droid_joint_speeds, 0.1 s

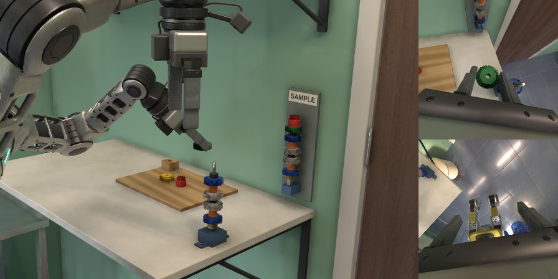R joints 152 25 -120 84 -36 100 -131, 382 -128 1226, 0 0 -100, 0 -100 0, 110. L joints 56 52 -31 120 48 -97 -136, 513 275 1057, 71 4 -70, 5 -100 0, 43. Torso joints 377. Base. Camera 225 -895 1402, 24 93 -27, 97 -25 3

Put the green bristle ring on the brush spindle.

[0.00, 0.00, 0.00, 0.00, 0.00, 0.00, 0.01, 0.00, 0.34, -0.56, -0.40, -0.04, -0.25, -0.29, 0.26, 0.70, 0.000, 0.000, 0.000, 0.00]
